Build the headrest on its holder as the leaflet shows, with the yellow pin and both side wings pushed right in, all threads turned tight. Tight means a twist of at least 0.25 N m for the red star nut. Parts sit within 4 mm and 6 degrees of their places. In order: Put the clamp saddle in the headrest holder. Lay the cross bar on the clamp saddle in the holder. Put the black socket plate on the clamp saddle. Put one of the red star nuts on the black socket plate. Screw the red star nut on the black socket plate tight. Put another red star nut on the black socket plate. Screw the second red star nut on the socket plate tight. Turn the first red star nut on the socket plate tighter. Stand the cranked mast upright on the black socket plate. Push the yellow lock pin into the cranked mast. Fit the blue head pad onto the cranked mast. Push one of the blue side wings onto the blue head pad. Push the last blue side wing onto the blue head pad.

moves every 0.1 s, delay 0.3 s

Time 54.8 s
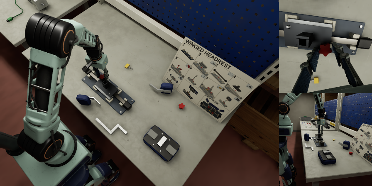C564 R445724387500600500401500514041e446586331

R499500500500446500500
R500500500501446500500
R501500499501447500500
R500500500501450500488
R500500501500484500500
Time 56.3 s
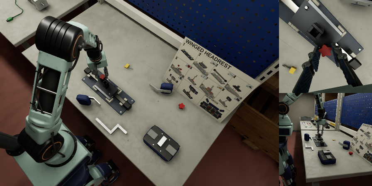C564 R445724387499600500400499491034e447586331

R500500500500474500500
R500500499500451500500
R500500500501447500500
R500500500501447500500
R500500500500446500500
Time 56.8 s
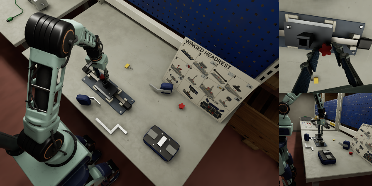C564 R445724387499600500403500523041e445586332

R500500500500446500500
R500500500501447501500
R500500500501446500500e523510493
R501501500500450500488
R500501500500484500500
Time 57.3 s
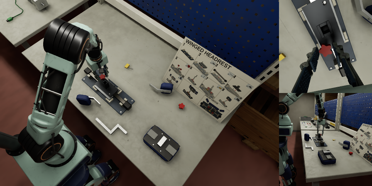C564 R445724387500600500429500429041e454589329

R500500500500527500500
R499500501500549500500
R499500502500554500500
R500500502500555500494
R500500502499555500500
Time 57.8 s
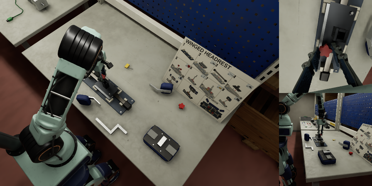C564 R445724387499600500466499406034e460591328

R500500502499555500500
R500500502499555500500
R501500502500555500500
R501500502500553500510
R501500502500519500507
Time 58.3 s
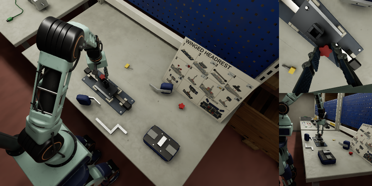C564 R445724386499600500402499480033e449587330

R501500501500474500500
R501500499500452500500
R500500500501446500500e522505494
R500500500501445500500
R501500500500447500500
